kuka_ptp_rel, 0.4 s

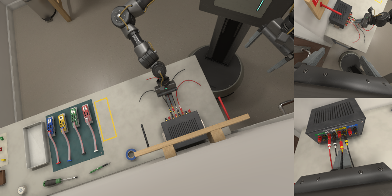R joints 71 39 -97 103 -22 -23 -95, 603 -109 52, 52 55 -65, 73 -69 0, 4. L joints 144 35 -96 143 -62 22 -5, 374 147 384, 34 -22 -91, -53 -85 0, 110. Torso joints 742. Camera 792 33 1020, -16 -27 -95, -47 87 -17

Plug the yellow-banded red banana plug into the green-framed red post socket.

R: PTP_REL {A1 0.67, A2 2.01, A3 0.28, A4 3.08, A5 -0.94, A6 -0.79, A7 0.85}
R: GRIP(0.2)
L: PTP_REL {A1 0.10, A2 -0.02, A3 0.07, A4 0.11, A5 0.04, A6 0.05, A7 0.17}
